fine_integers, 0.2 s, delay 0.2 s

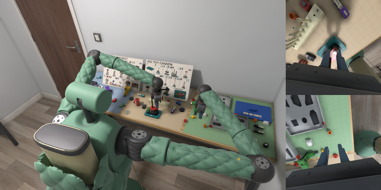R 526 -509 116, 0 1 -100, -100 8 1, 30. L 573 -174 89, -3 6 -100, -90 -44 1, 21. Camera -436 -554 1058, 71 34 -62, 36 -93 -10
52600,-50940,11554,-21266,23119,114,2961,57292,-17442,8882,-26404,16442,900,2142

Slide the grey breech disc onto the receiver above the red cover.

53026,-54275,5852,-21259,23116,53,2961,61905,-13372,11474,-26768,14971,1918,2473
